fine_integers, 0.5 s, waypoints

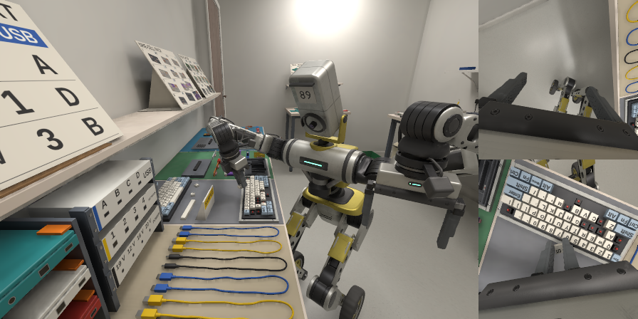R 354 -150 873, -32 6 -95, 19 98 0, 17. L 400 340 954, 0 0 -100, 19 -98 0, 110. Base. Camera 865 384 1239, -64 -68 -35, -72 69 -4
35359,-15030,87321,-2620,-27977,-402,1653,40000,33982,95363,31234,3069,-46,11000,0,0,0

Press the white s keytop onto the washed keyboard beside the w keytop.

35940,-7806,87121,8535,-26942,1427,1384,40015,34042,95277,31238,2959,-58,11000,-1,-1,7
